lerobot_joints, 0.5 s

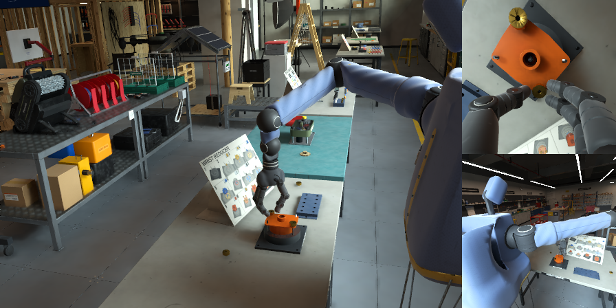R joints 100 54 -113 119 -74 -3 117, 637 -326 102, 0 -1 -100, 80 60 0, 26, tips 0 -26 176, 15 23 178, -15 23 178. Torso joints 773. Base. Camera 282 1134 871, 31 -89 -33, -95 -31 -5
{"j1.pos": 99.8, "j2.pos": 54.3, "j3.pos": -113.4, "j4.pos": 119.1, "j5.pos": -74.2, "j6.pos": -3.0, "j7.pos": 116.6, "grip.pos": 17, "thumb_x.pos": 0.0, "thumb_y.pos": -26.1, "thumb_z.pos": 176.5, "index_x.pos": 15.2, "index_y.pos": 22.8, "index_z.pos": 177.7, "middle_x.pos": -15.2, "middle_y.pos": 22.9, "middle_z.pos": 178.0, "t1.pos": 773.2, "forward.pos": 0.0, "left.pos": 0.0, "turn_left.pos": 0.0}

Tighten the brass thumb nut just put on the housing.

{"j1.pos": 101.6, "j2.pos": 54.4, "j3.pos": -115.0, "j4.pos": 119.2, "j5.pos": -73.4, "j6.pos": -2.2, "j7.pos": 94.8, "grip.pos": 17, "thumb_x.pos": 0.0, "thumb_y.pos": -25.0, "thumb_z.pos": 176.0, "index_x.pos": 15.2, "index_y.pos": 24.6, "index_z.pos": 177.7, "middle_x.pos": -15.2, "middle_y.pos": 23.4, "middle_z.pos": 178.0, "t1.pos": 772.4, "forward.pos": -0.1, "left.pos": 0.0, "turn_left.pos": 0.0}
